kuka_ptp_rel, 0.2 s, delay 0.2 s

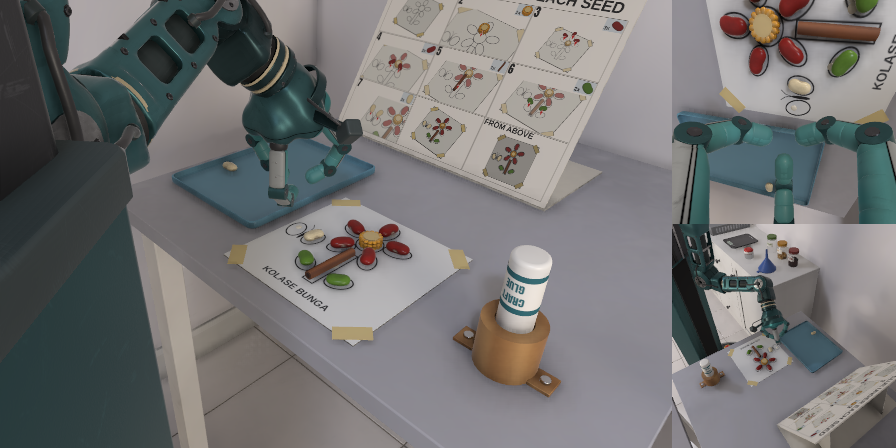R joints 8 -12 115 -38 -71 -114, 386 -110 59, 24 -6 -97, -36 92 -14, 26, tips 0 -21 136, 18 10 136, -18 11 136. Torso joints 703. Base. Camera -205 -182 366, 85 3 -52, 5 -100 3

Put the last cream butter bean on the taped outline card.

PTP_REL {A1 -3.11, A2 -1.03, A3 -2.13, A4 -4.40, A5 7.50, A6 3.16}
GRIP(25.3)
